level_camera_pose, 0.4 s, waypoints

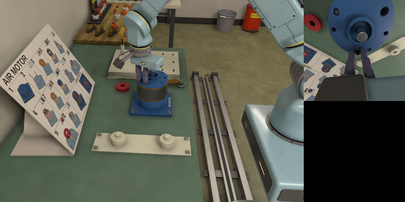R -30 462 788, 0 100 0, 86 0 -52, 15. Base. Camera 574, 1 58 81, 100 -2 0
R493616447500600500586500448015 B500500500

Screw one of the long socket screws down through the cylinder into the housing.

R492615445500600500593500536015
